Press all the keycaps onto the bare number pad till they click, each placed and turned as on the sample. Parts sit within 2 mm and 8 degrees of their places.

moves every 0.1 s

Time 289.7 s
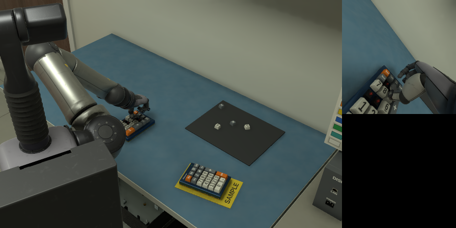C538 R477737546509599509566487574013t515520595i515554592m506537562r492534555e420643490

R568496517498506502500t499504496
R573499519498507502500
R574499518498507502500t500502498
R574498518498507502500
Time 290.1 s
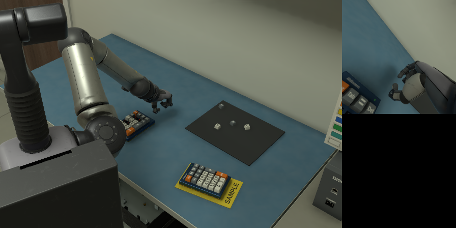C538 R498736552507600506571491569009t515524591i515554592m506537562r492534555e440640500

R574498518498507503500
R574499518498507503500
R574499518498507503500
R574499518498507502500
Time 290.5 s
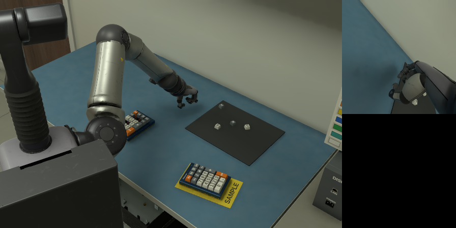C538 R521736559504600503577495564009t515524591i515554592m506537562r492534555e465640504

R574501518498506502500e580524492
R572504518499506502500e576533489
R564508515499506502500e565539489
R554510512500505501500e550542491
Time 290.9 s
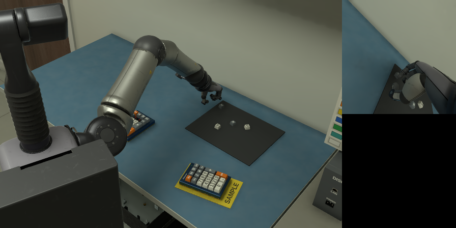C538 R543737565501600500581499559009t515524591i515554592m506537562r492534555e489648501

R538510508500504500500
R524508505
R513505502
R506503501
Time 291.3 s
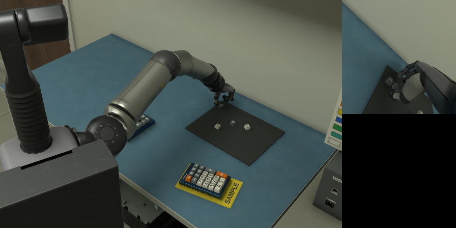C538 R553740568501600500583500556009t515524591i515554592m506537562r492534555e497658500

hold
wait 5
R498499499
hold
hold
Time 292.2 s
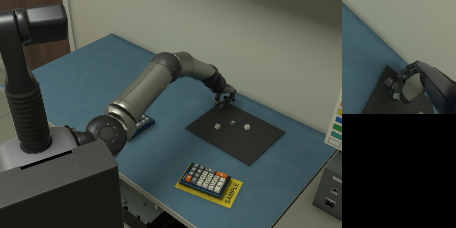C538 R553741568501600500583499556009t515524591i515554592m506537562r492534555e498659500

hold
R496504501500500501500
R495510503
R495513503
R497512502
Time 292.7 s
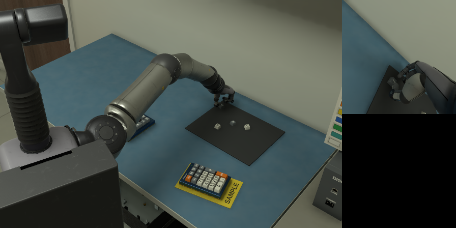C538 R552743568500600500583500556009t515524591i515554592m506537562r492534555e497661501

R498508500
hold
hold
Rt500503500i500496500
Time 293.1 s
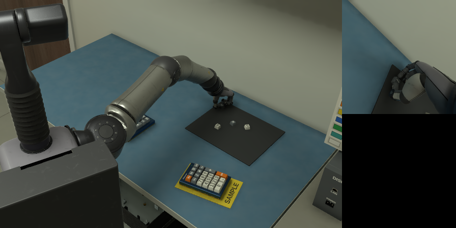C538 R552746569500600500583500556009t515524591i515554592m506537562r492534555e497663501

Rt500504500i501495500
Ri501495500
Rt500501500
Rt500500498i500497498m499500499r500500499
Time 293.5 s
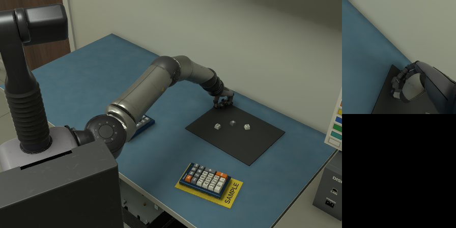C538 R552746569500600500583500556005t515527591i515551593m506537562r492534555e497663501

Rm500500498r500500498
Rt500502498i500497498m500500497r500500497
R499495499
R499491499500501500500m500500497r500501498
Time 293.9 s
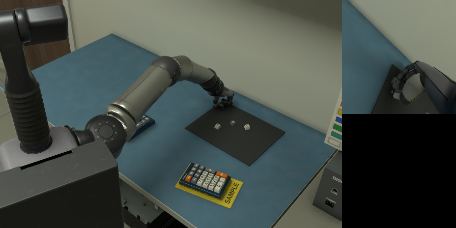C538 R552746569500600500583500556005t515526590i515550592m506537559r492534553e497663501

R496485499500502500500
R491480498500504500500
R481478495500508500500
R471477492500512500500
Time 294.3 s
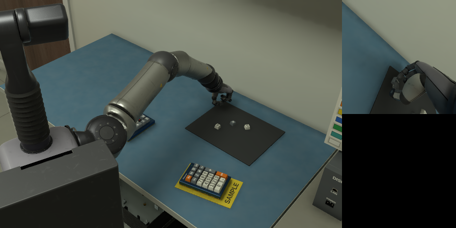C538 R550741568500600500585500553005t515526590i515550592m506537557r492535552e495658501

R460479489500518500500
R453483486500522499500
R448488484500524499500
R447494483499525499500
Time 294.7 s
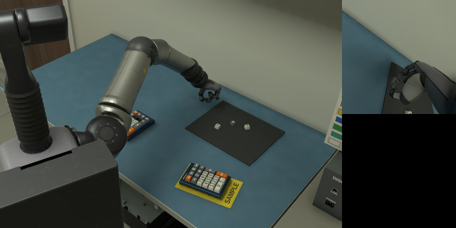C538 R537735565500600501594500535005t515526590i515550592m506537557r492535552e479649505

R446497483499526500500e447491507
R446499483499526500500
R445499483500526500500
R445499484500525500500
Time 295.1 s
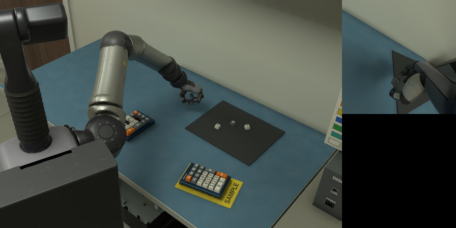C538 R520735559500600500600500508005t515526590i515550592m506537557r492535552e462646507

R444499484500525500500
R445500484499525500500
R445500484499525500500
R445500483499526500500
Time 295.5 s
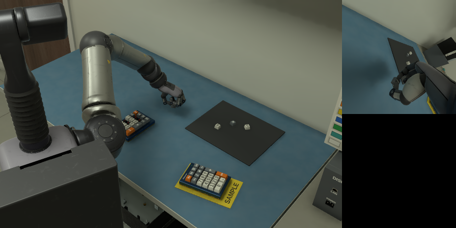C538 R503735555500600500598500481005t515526590i515550592m506537557r492535552e449646506

R445499483500526500500
R445499484500526500500e475501493
R445499484500525501500
R446499484500524501500
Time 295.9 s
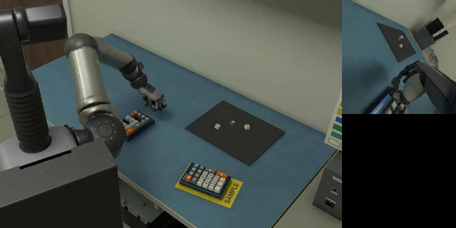C538 R486735549501600500589500454005t515526590i515550592m506537557r492535552e440647503

R452501486500522500500
R461504488500518500500
R472506491499513500500
R482506494499508500500
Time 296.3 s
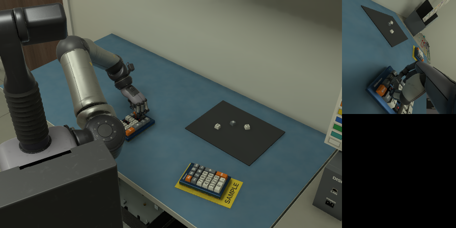C538 R473736546500600500577500437005t515526590i515550592m506537557r492535552e434648502

hold
R495502498500502501500
hold
hold
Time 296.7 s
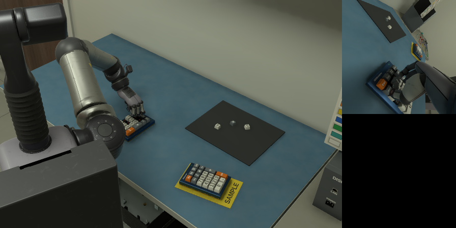C538 R471737545500600500575500434005t515526590i515550592m506537557r492535552e434649502

hold
hold
R500501499500501500500t501502500r500500499
R500503500500502499500
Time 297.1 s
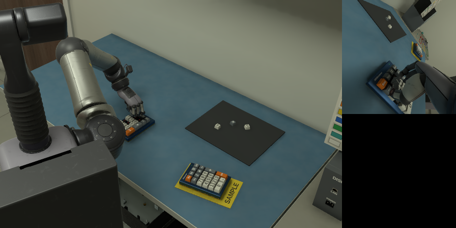C538 R471738545500600500575500433005t515526590i515550592m506537557r492535551e434649502

R500505500i500498499m500500501r500500501
R499505500r500500501
R499505499t500501500
Ri500499500
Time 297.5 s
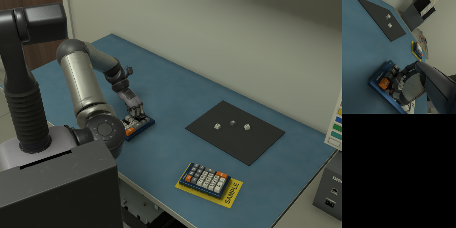C538 R471740545500600500574499432005t515525591i515550592m506537558r492535552e434651503

R500502499
Rt500499500i500501500
R500500499t500498500i500502500
Rt500497500i500503500
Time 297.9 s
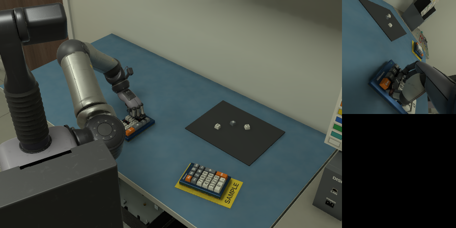C538 R471740545500600500574500432007t515524591i515551592m506537558r492535552e434651503

Ri500502500
hold
R498496498
R497494496
Rt500501500i500501500m500500501r500500501
